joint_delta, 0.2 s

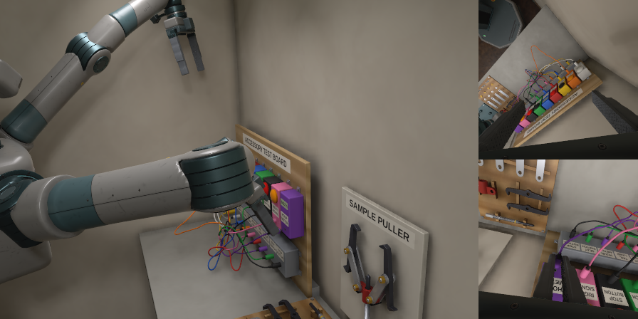R joints 118 59 -119 122 -109 72 -100, 618 -361 1080, 46 -12 -88, 24 97 0, 13. L joints 137 -16 136 26 57 111 127, 697 87 1486, 13 -19 -97, 82 57 0, 128. Torso joints 752. Base. Camera -49 -1100 1572, 59 76 -28, 78 -62 -6

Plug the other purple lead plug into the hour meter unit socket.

R497496502483505494484487
